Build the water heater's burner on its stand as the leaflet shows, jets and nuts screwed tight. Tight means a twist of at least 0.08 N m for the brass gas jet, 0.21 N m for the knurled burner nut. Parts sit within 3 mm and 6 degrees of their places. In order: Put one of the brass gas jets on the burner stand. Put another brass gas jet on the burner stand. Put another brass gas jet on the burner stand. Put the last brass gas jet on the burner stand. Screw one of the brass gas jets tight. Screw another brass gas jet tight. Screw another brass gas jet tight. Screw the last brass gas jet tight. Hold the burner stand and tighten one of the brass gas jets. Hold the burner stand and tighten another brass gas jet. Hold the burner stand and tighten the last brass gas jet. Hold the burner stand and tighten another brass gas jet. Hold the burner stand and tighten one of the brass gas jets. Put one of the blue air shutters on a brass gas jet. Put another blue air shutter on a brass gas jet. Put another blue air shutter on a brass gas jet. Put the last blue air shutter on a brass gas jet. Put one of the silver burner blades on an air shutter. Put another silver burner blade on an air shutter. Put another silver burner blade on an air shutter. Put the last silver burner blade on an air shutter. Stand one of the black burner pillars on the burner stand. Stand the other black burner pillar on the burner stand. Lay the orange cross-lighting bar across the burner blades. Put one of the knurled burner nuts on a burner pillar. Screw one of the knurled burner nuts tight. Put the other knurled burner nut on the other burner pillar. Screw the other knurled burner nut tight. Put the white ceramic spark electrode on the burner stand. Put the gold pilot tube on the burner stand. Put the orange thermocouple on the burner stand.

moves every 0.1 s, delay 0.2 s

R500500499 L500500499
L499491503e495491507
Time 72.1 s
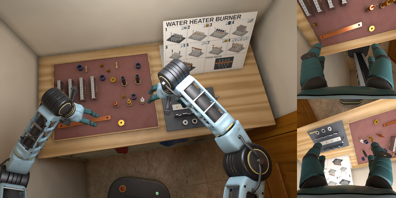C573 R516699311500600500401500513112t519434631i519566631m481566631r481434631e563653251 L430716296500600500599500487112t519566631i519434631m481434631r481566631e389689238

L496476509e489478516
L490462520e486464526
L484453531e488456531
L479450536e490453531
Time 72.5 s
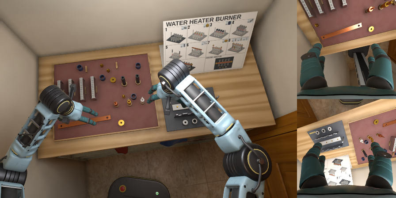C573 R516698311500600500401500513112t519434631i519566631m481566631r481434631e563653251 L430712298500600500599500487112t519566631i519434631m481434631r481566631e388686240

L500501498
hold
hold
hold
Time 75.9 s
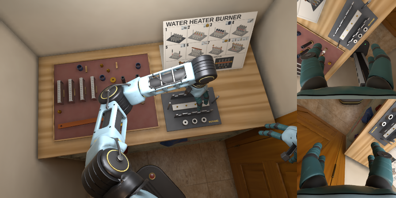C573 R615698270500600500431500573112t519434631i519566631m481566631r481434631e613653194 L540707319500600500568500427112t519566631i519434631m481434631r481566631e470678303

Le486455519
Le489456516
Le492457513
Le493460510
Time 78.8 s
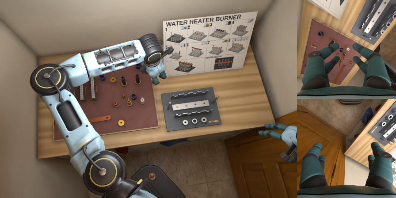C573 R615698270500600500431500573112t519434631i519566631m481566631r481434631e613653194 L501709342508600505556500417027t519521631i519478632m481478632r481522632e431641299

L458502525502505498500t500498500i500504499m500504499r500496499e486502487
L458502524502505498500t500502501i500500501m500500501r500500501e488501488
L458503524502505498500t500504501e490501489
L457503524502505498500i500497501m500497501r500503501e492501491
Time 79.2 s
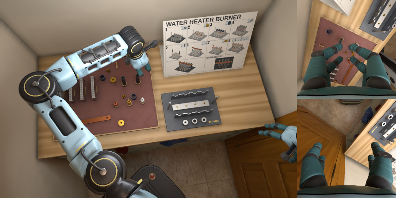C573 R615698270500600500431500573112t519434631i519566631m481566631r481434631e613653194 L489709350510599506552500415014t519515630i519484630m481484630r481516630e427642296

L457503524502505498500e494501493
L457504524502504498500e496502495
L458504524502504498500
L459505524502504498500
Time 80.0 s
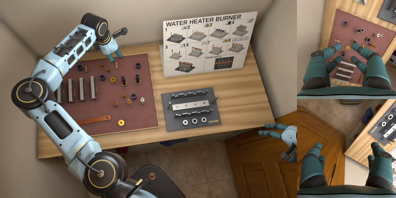C573 R615698270500600500431500573112t519434631i519566631m481566631r481434631e613653194 L460712367517598507542500409022t519519631i519481631m481481631r481519631e424643293

L479509512502502499500
L484510508
L491507504501501500500
L495504501
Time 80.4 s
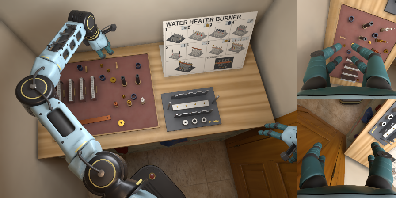C573 R614698270500600500431500573112t519434631i519566631m481566631r481434631e613653194 L452714371519598507539499408022t519519631i519481631m481481631r481519631e425643294

hold
hold
hold
hold
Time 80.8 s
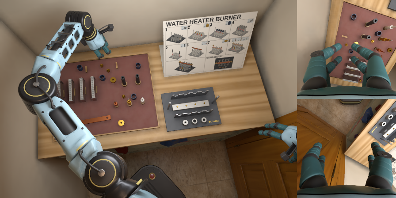C573 R615698270500600500432500573112t519434631i519566631m481566631r481434631e613653194 L450716373519598508538500408022t519519631i519481631m481481631r481519631e426643295

hold
L500500497
hold
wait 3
R500502498 L499502498
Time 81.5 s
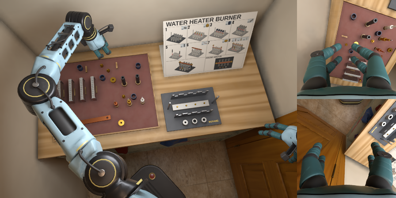C573 R614698270500600500431500573112t519434631i519566631m481566631r481434631e613653194 L450716372519598508538500408022t519519631i519481631m481481631r481519631e426643295

R500507498e500506500 L499506498e500507500
R500514498e500513500 L499513498e500514500
R499522499e500521500 L500521499e500521500
R499529499e500527500 L500529499e501526501
R499533499e500531500 L500533499e501529501
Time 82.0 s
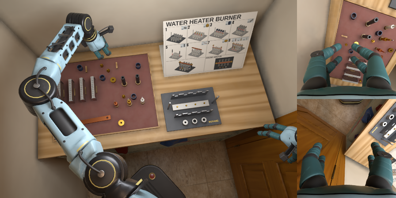C573 R615702270500600500432500573112t519434631i519566631m481566631r481434631e613656194 L450719372519598508539500408022t519519631i519481631m481481631r481519631e426646295

R500534499e500532500 L500534499e501531500
R500533498e500531500 L500532499e500531500
R500531498e500530500 L500530499e500530500
R500529498e500529500 L500529499e500529500
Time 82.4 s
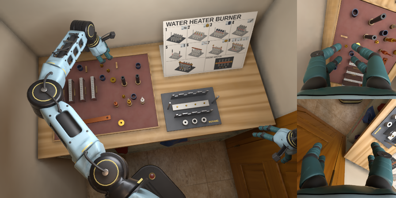C573 R614713270500600500431500573112t519434631i519566631m481566631r481434631e613666194 L450730372519598508539500408022t519519631i519481631m481481631r481519631e426656295

R500528499e500528500 L499528498e500528500
R500529499e500529500 L500529498e500528500
R500530499e500529500 L500529498e500529500
R499531498e500530500 L500530499e500530500
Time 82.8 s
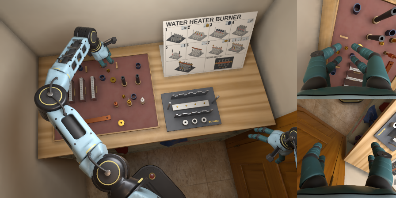C573 R615722270500600500432500573112t519434631i519566631m481566631r481434631e613676194 L450739372519598508538500408022t519519631i519481631m481481631r481519631e426665295

R499529498e500529500 L500528499e500530500
R500527498e500528500 L499527499e500528500
R500524499e500526500 L499524498e499527499
R500519499e500523501 L499519498e498525498
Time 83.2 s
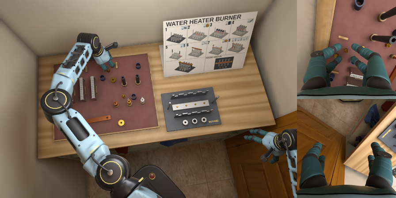C573 R614730270500600500431500573112t519434631i519566631m481566631r481434631e613683194 L450748372519598508538500408022t519519631i519481631m481481631r481519631e426673295

R499512499 L500512499e499518498
hold
hold
R500502498
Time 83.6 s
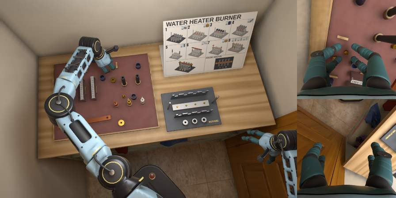C573 R614736270500600500431500573112t519434631i519566631m481566631r481434631e613691194 L450753372519598508538500408022t519519631i519481631m481481631r481519631e426681295

hold
hold
hold
L500512499t500498499i500503499m500503499r500497499
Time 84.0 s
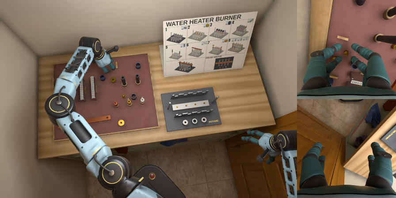C573 R614736270500600500432500573112t519434631i519566631m481566631r481434631e613691194 L450754372519598508538500408022t519519631i519481631m481481631r481519631e426681295

L500523499t500494498i500509497m500509497r500491497
L500529499t500498499i500504499m500504499r500496499
L500527499t500494498i500509497m500509497r500491497
L499518499501500500500t500502502i500496502m500496502r500504502
Lt500503502
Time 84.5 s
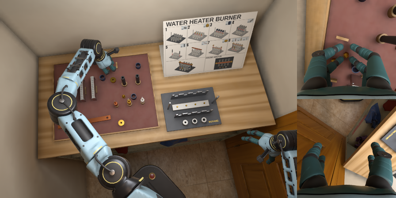C573 R614736270500600500432500573112t519434631i519566631m481566631r481434631e613691194 L450759372519598508538500408013t519515630i519486629m481486629r481514629e428682296

L499505498m500494502r500506502
Lt500499500i500499501m500498501r500502501
Lt500493498i500510497m500509497r500491497
Lt500484493i500524489m500522490r500478490
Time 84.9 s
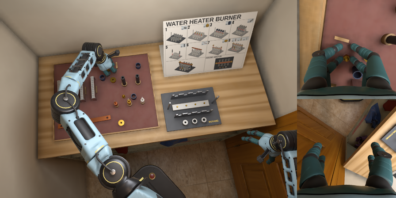C573 R614736270500600500431500573112t519434631i519566631m481566631r481434631e613691194 L450763372519598508538500408018t519517631i519483631m481484631r481516631e429682297

Lt500478489i500533480m500533481r500467481
Lt500485492i500523486m500529483r500471483
Lt500494497i500511494m500521490r500479490
Lt500501500i500502499m500511495r500488495
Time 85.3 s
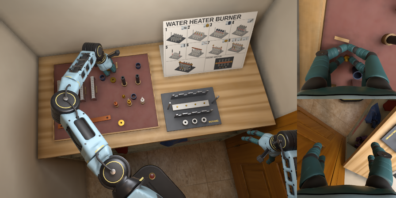C573 R614736270500600500432500573112t519434631i519566631m481566631r481434631e613691194 L450764372519598508538500408000t519507627i519497626m481488630r481513630e429682297

Lt500507503i500492503m500502500r500498500
Li500491503m500501500r500499500
hold
Lt500497498i500504498m500510496r500490496
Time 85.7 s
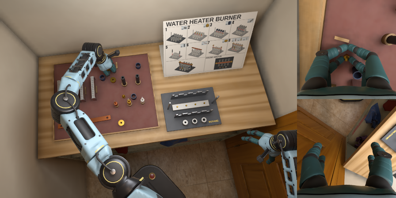C573 R614736270500600500431500573112t519434631i519566631m481566631r481434631e613691194 L450764372519598508538500408002t519511629i519493628m481486630r481513630e429682297

Lt500495498i500507497m500511496
Lt500499499i500502499m500506498r500494498
L501501499t500506502i500492503m500499500r500501500
L502501500t500508503i500488504m500496501r500504501
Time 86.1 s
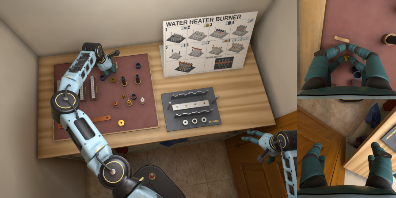C573 R614736270500600500431500573112t519434631i519566631m481566631r481434631e613691194 L450764372519598508538500408000t519510628i519494627m481487630r481513630e429682297

L503502500t500502501i500497502m500501500r500499500
Lt500493498i500510497m500511496r500489496
Lt500484493i500524489m500524489r500477489
Lt500479489i500531481m500533481r500468481
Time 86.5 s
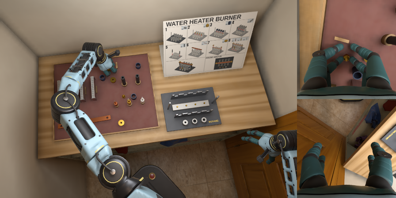C573 R614736270500600500431500573112t519434631i519566631m481566631r481434631e613691194 L451763373519598508538500408012t519515631i519486630m481485630r481514630e429682298

Lt500487493i500520487m500528484r500472484
Lt500495498i500509495m500519491r500481491
Lt500501500i500500499m500510496r500490496
Lt500507503i500491503m500501500r500499500
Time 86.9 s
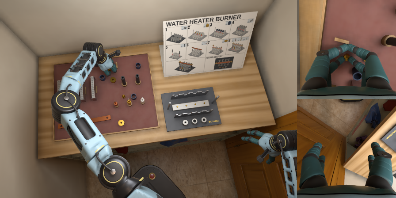C573 R614736270500600500432500573112t519434631i519566631m481566631r481434631e613691194 L451764373519598508538500408000t519508628i519497627m481488630r481512630e429682298

Lt500506502
Lt500503501i500496502m500504499r500496499
L500501499t500495498i500507497m500512495r500488495
Lt500488494i500517491m500520490r500480490
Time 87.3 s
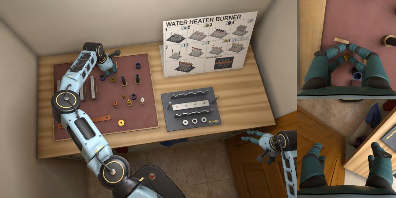C573 R614736270500600500432500573112t519434631i519566631m481566631r481434631e613691194 L451764373519598508538500408007t519514630i519490629m481487630r481513630e429682298

Lt500489495i500516492m500521490r500479490
Lt500493497i500511494
hold
Lt500496498i500507496m500518492r500482492
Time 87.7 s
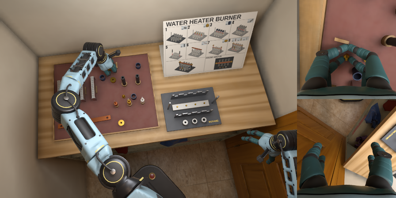C573 R614736270500600500432500573112t519434631i519566631m481566631r481434631e613691194 L451764373519598508538500408000t519508627i519497626m481488630r481512630e429682298

Lt500502501i500498501m500509497r500491497
Lt500509503i500487504m500499500r500502500
Lt500511503i500484504m500495501r500505501
Lt500508502i500487503m500494501r500505501
Li500493502r500505501
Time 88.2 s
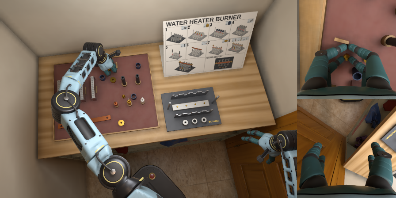C573 R614736270500600500431500573112t519434631i519566631m481566631r481434631e613691194 L451764373519598508538500408007t519514630i519491628m481487630r481514630e429682298

L499497499i500498501m500495501
L499491499t500500501r500504502
L499486500499500499500t500499500
L499483499t500499500m500501500r500499500
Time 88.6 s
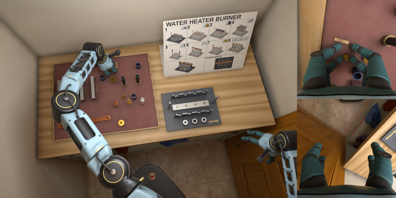C573 R614737270500600500432500573112t519434631i519566631m481566631r481434631e613691194 L451763373519598508538500408022t519519631i519481631m481481631r481518631e429682297

L499486499
Lt500499500i500501500
hold
L500499499
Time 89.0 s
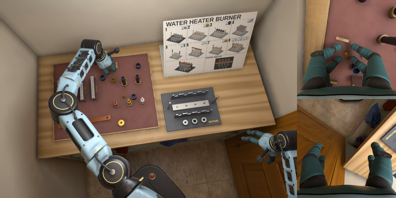C573 R614736270500600500432500573112t519434631i519566631m481566631r481434631e613691194 L451758373520598507538499408020t519518631i519482631m481482631r481518631e428682297

hold
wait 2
L501499497501514500500
L502497495501529500500
L502496494501542500500
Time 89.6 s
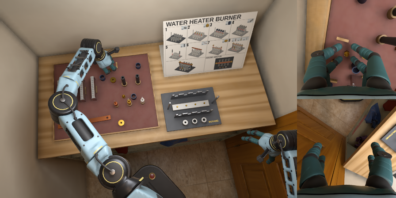C573 R614736270500600500431500573112t519434631i519566631m481566631r481434631e613691194 L451758373520598507538499408019t519518631i519482631m481482631r481518631e428682297

L502495493500547500500
L501496493500549500500
L500496493500550500500
L499496493500550500500
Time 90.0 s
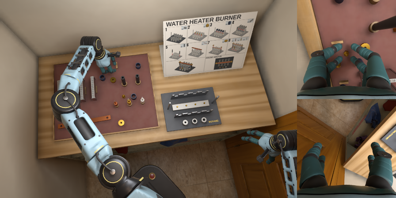C573 R614736270500600500431500573112t519434631i519566631m481566631r481434631e613691194 L451756371521598499495500400019t519518631i519482631m481482631r481518631e430682298

L498496493500550500500
L497495493500550500500
L497496494500549500500
L497496495500545500500
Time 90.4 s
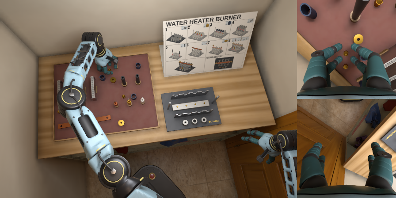C573 R614736270500600500432500573112t519434631i519566631m481566631r481434631e613691194 L451755369517598488442500418019t519518631i519482631m481482631r481518631e434682301

L497498496500538500500
L499498497500525500500
L499499498
L500500499501505500500
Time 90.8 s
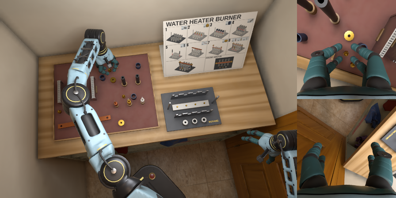C573 R614737270500600500432500573112t519434631i519566631m481566631r481434631e613691194 L450754367510598481411500455019t519518631i519482631m481482631r481518631e437682304

hold
hold
hold
L499511499500499501500
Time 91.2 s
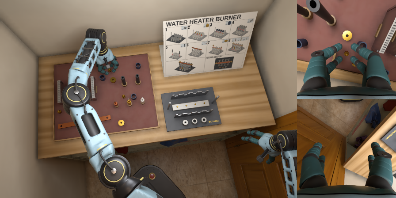C573 R614736270500600500431500573112t519434631i519566631m481566631r481434631e613691194 L450754367509598481407501462019t519518631i519482631m481482631r481518631e438682304

L499522499
L499529499
L500527499
L500518499
hold
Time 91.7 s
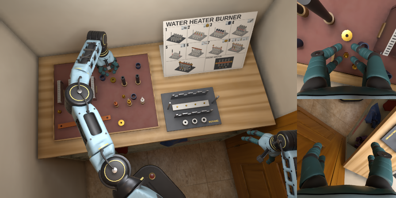C573 R614736270500600500431500573112t519434631i519566631m481566631r481434631e613691194 L449759367508598481408500461019t519518631i519482631m481482631r481518631e440683305

hold
Lt500496500i500504500m500504500r500496500
Lt500493497i500511496m500511496r500489496
Lt500483492i500526488m500526487r500473487
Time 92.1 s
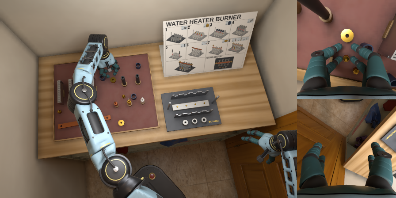C573 R614736270500600500431500573112t519434631i519566631m481566631r481434631e613691194 L449763368508598481408500461019t519517631i519482631m481482631r481518631e441685306

Lt500475486i500536477m500537476r500463476
Lt500482490i500525483m500534478r500466478
Lt500490495i500515491m500526486r500474485
Lt500497499i500506497m500518492r500482492
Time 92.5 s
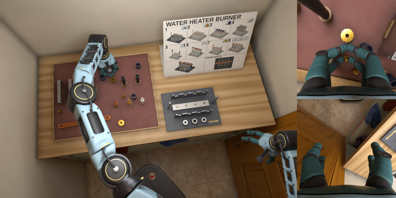C573 R614737270500600500432500573112t519434631i519566631m481566631r481434631e613691194 L449764368508598481408500461000t519507627i519497626m481488629r481512630e441685306

Lt500503502i500497501m500509497r500491497
Lt500508503i500490504m500502500r500498500
hold
Lt500502501i500497501m500507498r500494498
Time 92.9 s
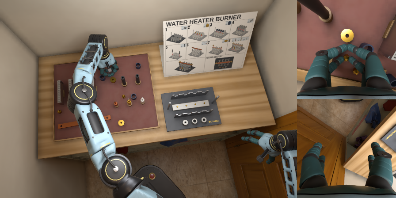C573 R614736270500600500431500573112t519434631i519566631m481566631r481434631e613691194 L450764368508598481408500461000t519508628i519496626m481487630r481513630e441685306

Lt500492497i500510495m500516493r500484493
Lt500484493i500522488m500526486r500474486
L500490498t500486493i500520488m500527485r500473485
L501471498t500494497i500510495m500522489r500478489
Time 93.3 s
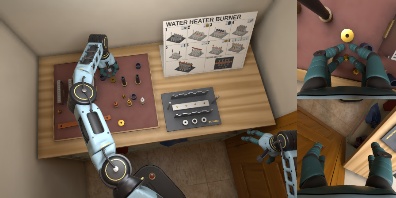C573 R614736270500600500432500573112t519434631i519566631m481566631r481434631e613691194 L449763368508598481408500461004t519511629i519491628m481487630r481513630e441685306

L504448497500502500500t500501500i500501500m500513495r500487495
L509429495500504500500t500507503i500491504m500503499r500497499
L522426489500510500500t500507502i500490503m500502499r500498499
L540436481499518500500t500503501i500495502m500505498r500494498
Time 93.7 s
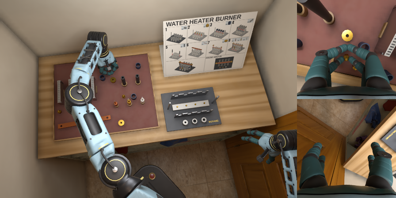C573 R614737270500600500432500573112t519434631i519566631m481566631r481434631e613691194 L450756367508598481408500462000t519508627i519496626m481487630r481513630e438683304

L558457473499527501500t500494498i500507497m500514494r500486494
L573479467499535501500t500486494i500519490m500524488r500476487
L582496463499539500500t500483491i500524485m500530482r500470481
L586505461499540500500t500489494i500516490m500527484r500473484
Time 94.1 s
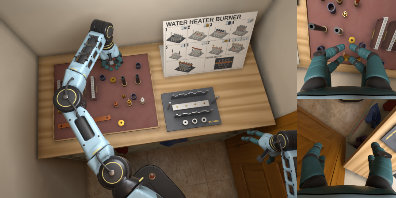C573 R614736270500600500432500573112t519434631i519566631m481566631r481434631e613691194 L463734362503598480402500482000t519510628i519493627m481487630r481513630e434679302

Re500500501 L587509461499541499500t500496498i500507496m500519490r500481491e532497518
L588509462499541499500t500503501i500498501m500510496r500491496
L588509463499541499500t500508503i500489504m500501500r500499500
L588509463499541500500
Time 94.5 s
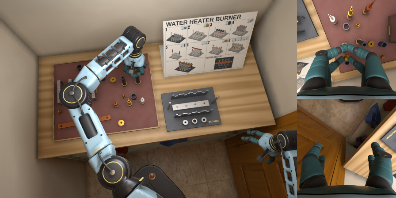C573 R614736270500600500432500573112t519434631i519566631m481566631r481434631e613691194 L490735351494598481404499526000t519508627i519496625m481487630r481512630e443679307

L588510463499541500500t500502501i500497502m500506498r500493498
L589509464500541499500t500491496i500513494m500519491r500482491
L589509465500540499500t500482491i500526485m500530483r500470483e575500508
L589509465500540499500t500482491i500525484m500532480r500468480e580501499
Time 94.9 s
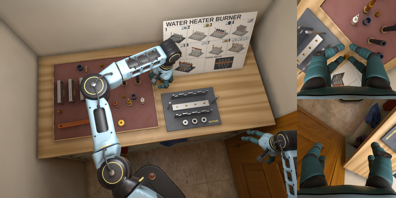C573 R614737270500600500432500573112t519434631i519566631m481566631r481434631e613691194 L519738340485598485425499566008t519513629i519489629m481486631r481513630e463679313

L587511466500539499500t500490495i500515491m500527484r500473484e581501493
L583515468500538499500t500496499i500506497m500519491r500482491e581504485
L569521473500531499500t500502501i500498501m500503499r500498499e567509481
L549530480500523499500t500511504i500487505m500491503r500509504
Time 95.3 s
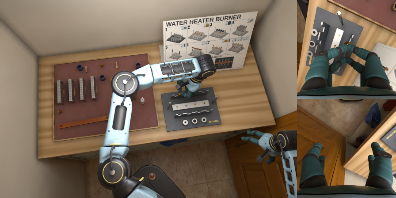C573 R615737270500600500432500573112t519434631i519566631m481566631r481434631e613691194 L547741330480598492461499592000t519507627i519497625m481494627r481505627e489679313

L529529488t500508503i500492504m500496502r500505502
L513521494501507499500t500502501i500498501m500501500r500499500
Lt500492497i500512495m500512495r500488495
L500504498501501499500t500484493i500522488m500521488r500479488
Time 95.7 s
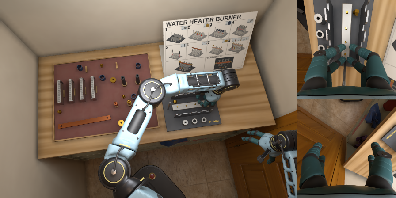C573 R615737270500600500432500573112t519434631i519566631m481566631r481434631e613691194 L562748325478597496484500599010t519515630i519489629m481490629r481510629e501682309

Lt500486493i500520489m500520488r500480488
Lt500506503i500488505m500491503r500509503
L500501500t500507504r500510504
L502500502500500498500i500488505m500491503
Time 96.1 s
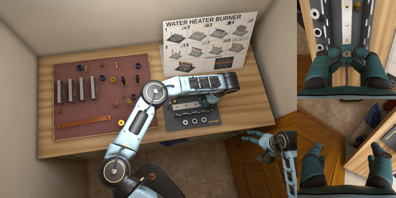C573 R615737270500600500432500573112t519434631i519566631m481566631r481434631e613691194 L564750325479598498486499599000t519508627i519497626m481494628r481505628e502684308

L504499504501500497500
Li500498501m500498501
hold
Lt500499500
